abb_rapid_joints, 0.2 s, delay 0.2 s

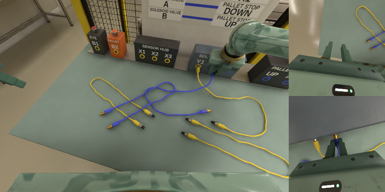R joints 101 57 -101 104 100 -87 92, 540 -313 56, 24 -6 -97, -28 -96 -1, 13. L joints 120 92 -95 130 128 -107 57, 385 386 179, 25 -7 -97, -27 -96 0, 28. Torso joints 282. Base. Head 0 57. Camera 158 0 453, 54 0 -84, 0 -100 0
T_ROB_R: MoveAbsJ [100.5,56.8,-100.8,103.8,100.1,-87.5,92.0], vmax, fine, tool0;
T_ROB_R: g_MoveTo 13.4;
T_ROB_L: MoveAbsJ [119.6,92.0,-94.5,129.9,128.1,-107.3,57.1], vmax, fine, tool0;
T_ROB_L: g_MoveTo 28.2;
Set_torso [281.7];
Set_base [0.0,0.0,0.0];
Set_head [-0.1,57.1];

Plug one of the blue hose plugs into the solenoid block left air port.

T_ROB_R: MoveAbsJ [99.9,55.7,-100.2,100.8,100.0,-86.5,89.3], vmax, fine, tool0;
T_ROB_R: g_MoveTo 0.0;
T_ROB_L: MoveAbsJ [119.5,91.6,-94.6,129.5,127.9,-107.2,57.0], vmax, fine, tool0;
Set_head [-0.1,57.0];
